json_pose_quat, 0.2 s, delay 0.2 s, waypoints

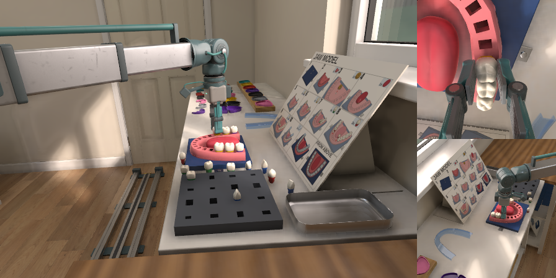R 587 -593 65, -1 0 -100, 96 27 0, 23. Base. Camera -227 -573 338, 93 1 -36, -1 -100 -6
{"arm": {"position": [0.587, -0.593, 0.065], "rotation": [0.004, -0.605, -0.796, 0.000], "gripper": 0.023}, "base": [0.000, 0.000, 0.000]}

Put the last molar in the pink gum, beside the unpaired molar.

{"arm": {"position": [0.587, -0.593, 0.059], "rotation": [0.004, -0.603, -0.798, 0.004], "gripper": 0.000}}
